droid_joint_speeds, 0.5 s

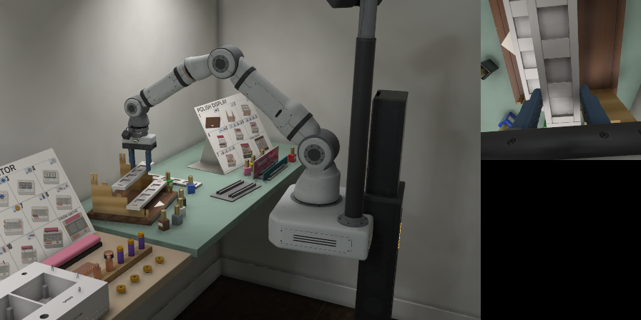R joints 3 45 78 -1 57 -97, 700 -31 131, 0 -1 -100, 100 8 -1, 47. Torso joints 522. Camera -242 1734 807, 29 -90 -31, -95 -31 1

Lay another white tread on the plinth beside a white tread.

[-0.01, 0.03, 0.00, 0.00, -0.02, 0.01, 0.65, 0.000]
